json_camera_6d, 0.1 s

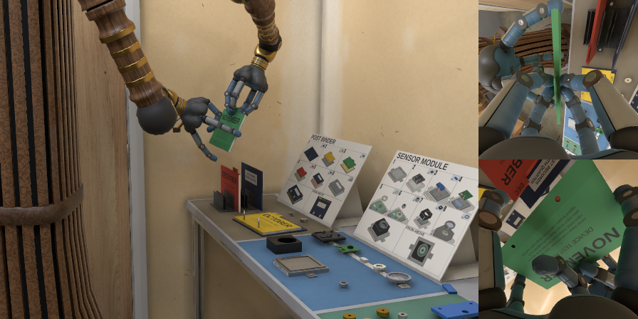R -46 -106 2058, 83 39 39, 43 -90 0, 64, tips 0 -110 179, 117 0 175, 0 -25 114, -115 0 175. L -14 -167 2058, -45 90 -1, 35 19 92, 13, tips 0 16 178, 17 -3 178, 3 -16 178, -14 3 177. Base. Camera 525, 0 -99 -16
{"right": {"position": [-0.046, -0.106, 2.058], "rotation": [-0.352, -0.164, 0.922, 0.426, -0.905, 0.002], "gripper": 0.064, "thumb": [0.000, -0.110, 0.179], "index": [0.117, 0.000, 0.175], "middle": [0.000, -0.025, 0.114], "ring": [-0.115, 0.000, 0.175]}, "left": {"position": [-0.014, -0.167, 2.058], "rotation": [-0.824, -0.404, 0.398, 0.351, 0.190, 0.917], "gripper": 0.013, "thumb": [0.000, 0.016, 0.178], "index": [0.017, -0.003, 0.178], "middle": [0.003, -0.016, 0.178], "ring": [-0.014, 0.003, 0.177]}, "base": [0.000, 0.000, 0.000]}

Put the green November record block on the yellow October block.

{"right": {"position": [-0.047, -0.106, 2.058], "rotation": [-0.351, -0.164, 0.922, 0.426, -0.905, 0.002], "gripper": 0.065, "thumb": [0.000, -0.110, 0.179], "index": [0.103, 0.001, 0.181], "middle": [0.000, -0.025, 0.114], "ring": [-0.101, 0.000, 0.181]}, "left": {"position": [-0.013, -0.170, 2.057], "rotation": [-0.824, -0.404, 0.398, 0.350, 0.190, 0.917], "gripper": 0.020, "thumb": [0.000, 0.022, 0.178], "index": [0.023, -0.002, 0.177], "middle": [0.001, -0.022, 0.178], "ring": [-0.022, 0.001, 0.177]}, "base": [0.000, 0.000, 0.000]}
